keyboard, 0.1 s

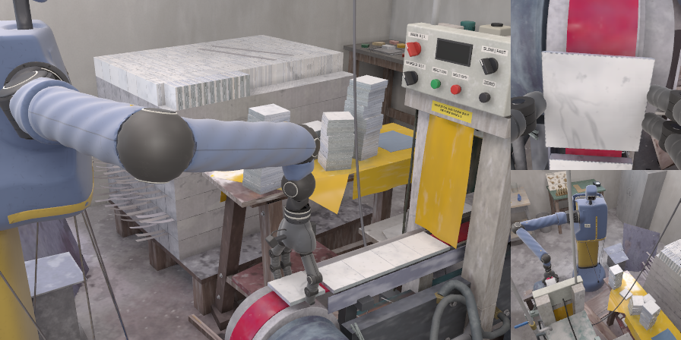R 92 788 1162, 0 100 -1, -51 1 86, 94, tips 0 -59 176, 15 57 178, -15 57 178. Base. Camera 1655, 0 39 92, 100 1 0

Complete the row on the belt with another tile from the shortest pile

> d5 f3 w3 x15
